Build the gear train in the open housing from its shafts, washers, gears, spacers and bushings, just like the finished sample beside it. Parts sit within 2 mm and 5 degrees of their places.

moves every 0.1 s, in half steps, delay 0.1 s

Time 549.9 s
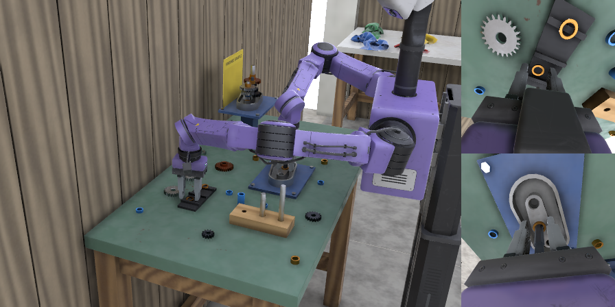C525 R550694638500600500408500539033e584620712 L475701598499600500598501481037e531627539

L500456500
L500444500
L502456499500500500500
L503476500
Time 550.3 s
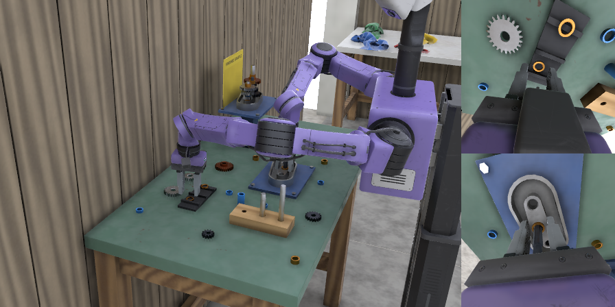C525 R549694638500600500408500539033e584620712 L474696598500600500598500480037e531624538

hold
hold
hold
hold
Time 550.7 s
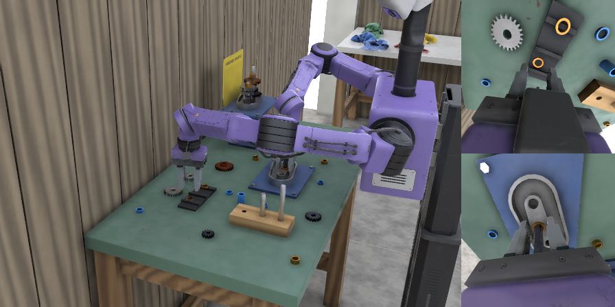C525 R549694638500600500408500539033e584620712 L475693598500600500598500481037e532623538

L500508500
L500520500
L500536500
L500544500
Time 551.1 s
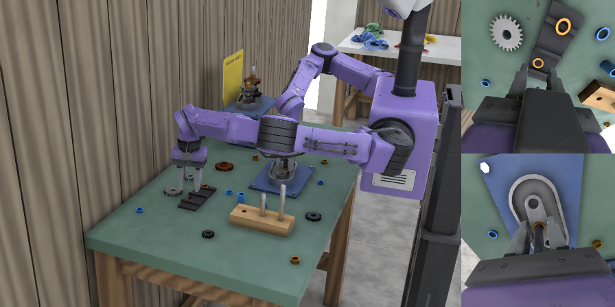C525 R549694638500600500408500539033e584620712 L475694598500600500598500481037e532623538

L500544500
L500538500e497524500
hold
L502514499
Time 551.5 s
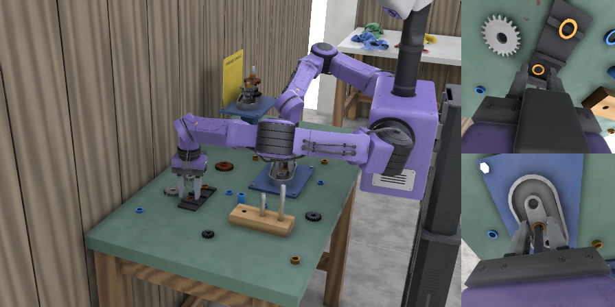C525 R549694638500600500408500539033e584620712 L475701598500600500598500481037e531626539

hold
hold
L500494500
L500476500
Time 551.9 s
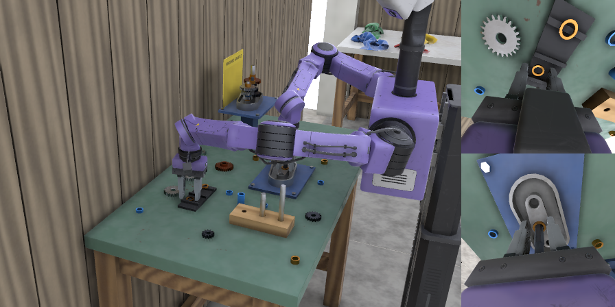C525 R550694638500600500408500539033e584620712 L475701598499600500598501481038e531627538

L500456500
L500444500
L502456499
hold
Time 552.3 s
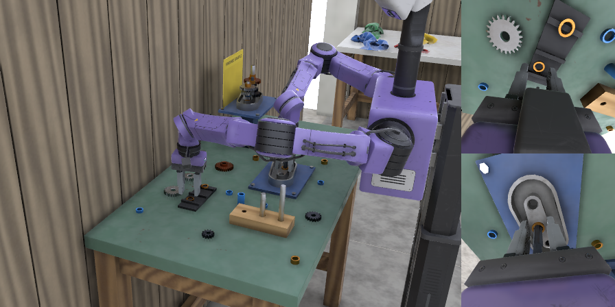C525 R549694638500600500408500539033e585620712 L475696598500600500598500481037e531624538

hold
hold
hold
hold
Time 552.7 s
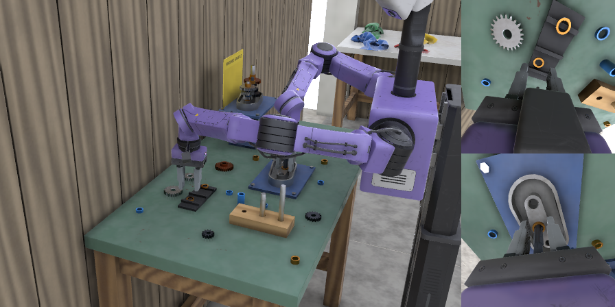C525 R549694638500600500408500539033e585620712 L475693598500600500598500481037e532623538

L503508500
L503520500
L503536500
L501544502
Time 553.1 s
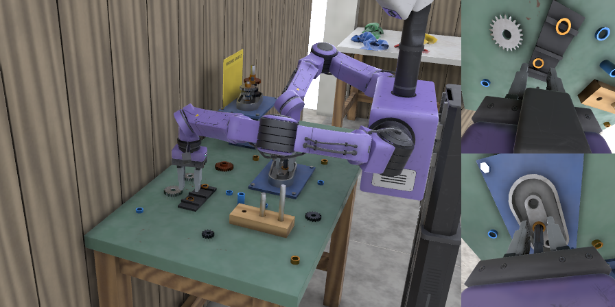C525 R549694638500600500408500539033e585620712 L475694598500600500598500481037e532623538

L501544502
L500538500
L500526500
hold
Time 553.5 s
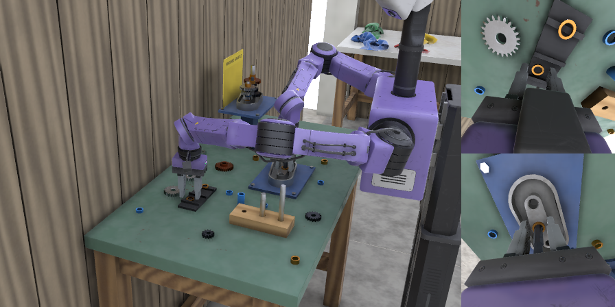C525 R549694638500600500408500539033e585620712 L475701598500600500598500481037e531626539

hold
hold
L500504500500506497500e499508498
L500496500499516496500e500510497
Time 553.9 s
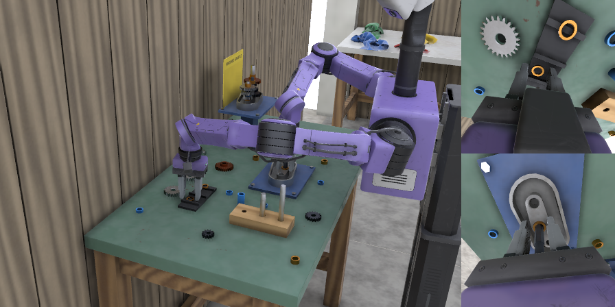C525 R550694638500600500408500539033e584620712 L475701598499600500598501481037e531626539

L501496502499528496500
L503500503500536497500
L503506503502530499500
L504512502
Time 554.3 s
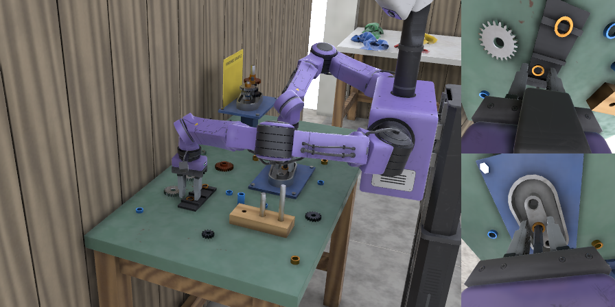C525 R549694638500600500408500539033e585620712 L475701599500600499595499469037e531627539

L501514502
L500514500500502500500
hold
hold
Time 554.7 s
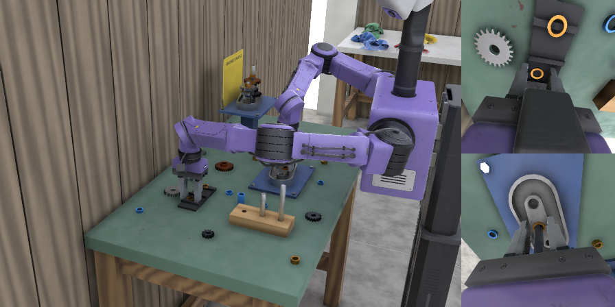C525 R549694638500600500408500539033e585620712 L475703599501600500592500461037e531629539

hold
hold
L500504500500500500483
hold
hold
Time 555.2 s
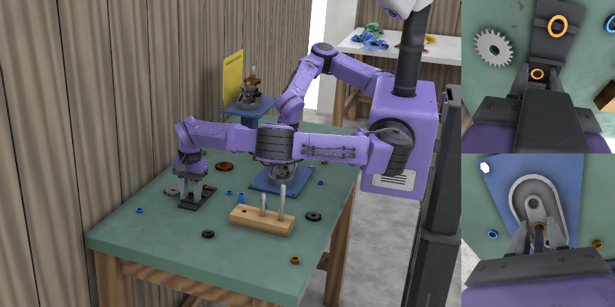C525 R549694638500600500408500539033e585620712 L475703599500600500592500461023e531629539

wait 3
R500484500 L500488500
R500466500 L503472500
R500440500 L515448506
R502422499 L534434513
